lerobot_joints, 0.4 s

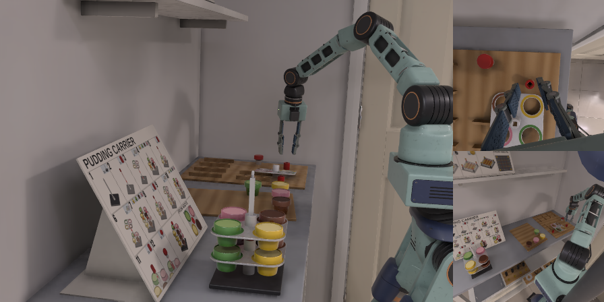R joints 69 53 25 74 -32 48 40, 393 -554 90, 6 -21 -98, -97 -26 0, 38. Torso joints 406. Base. Camera 368 1407 474, 13 -97 -20, -99 -14 3
{"j1.pos": 69.4, "j2.pos": 52.8, "j3.pos": 24.6, "j4.pos": 74.4, "j5.pos": -32.4, "j6.pos": 47.7, "j7.pos": 39.8, "grip.pos": 27, "t1.pos": 406.2, "forward.pos": 0.0, "left.pos": 0.0, "turn_left.pos": 0.0}

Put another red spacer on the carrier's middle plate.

{"j1.pos": 68.4, "j2.pos": 55.7, "j3.pos": 22.7, "j4.pos": 74.8, "j5.pos": -33.2, "j6.pos": 44.0, "j7.pos": 40.7, "grip.pos": 27, "t1.pos": 406.2, "forward.pos": 0.0, "left.pos": 0.1, "turn_left.pos": 0.0}
